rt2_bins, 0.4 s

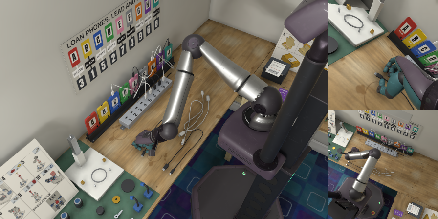R 397 342 10, 0 -1 -100, 94 34 0, 12, tips 18 28 106, 18 66 108, 6 44 75, -10 40 66, -21 39 60. Base. Camera -175 811 1168, 45 -47 -76, -72 -69 0

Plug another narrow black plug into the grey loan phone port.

0 128 128 119 128 128 128 223 128 128 128 128 128 128 128 128 128 128 128 128 128 128 128 128 128 128
